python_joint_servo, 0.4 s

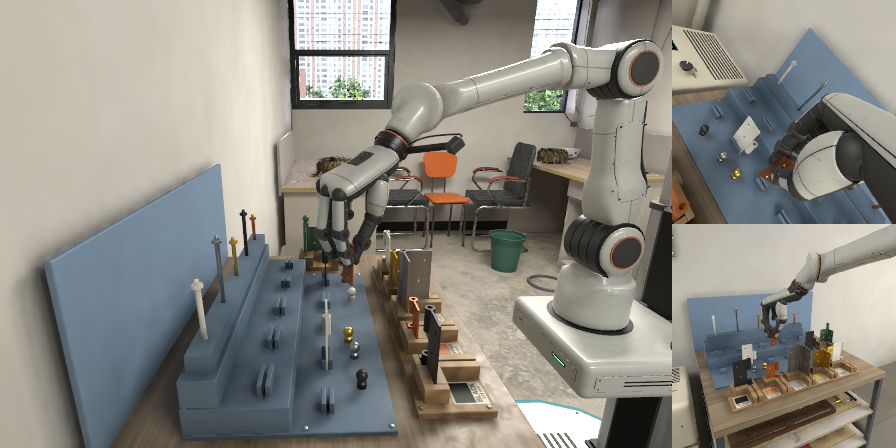R joints -8 0 106 12 42 -46, 629 155 109, 9 4 -100, 87 48 10, 0, tips 21 57 176, 33 75 178, 8 75 177, -15 60 80, -31 59 72. Torso joints 350. Base. Camera 675 801 359, -3 -96 -29, -100 4 0
arm.servo_j([-0.140, -0.008, 1.843, 0.214, 0.734, -0.802])
arm.gripper.move(0.000)
arm.move_thumb(0.021, 0.057, 0.176)
arm.move_index(0.033, 0.075, 0.178)
arm.move_middle(0.008, 0.075, 0.177)
arm.move_ring(-0.015, 0.060, 0.080)
arm.move_little(-0.031, 0.059, 0.072)
torso.move(0.350)
base.move(0.000, 0.000, 0.000)

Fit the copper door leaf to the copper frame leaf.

arm.servo_j([-0.093, -0.063, 1.876, 0.376, 0.965, -1.276])
arm.move_thumb(0.024, 0.078, 0.168)
arm.move_index(0.031, 0.065, 0.173)
arm.move_middle(0.008, 0.065, 0.172)
arm.move_little(-0.030, 0.059, 0.072)
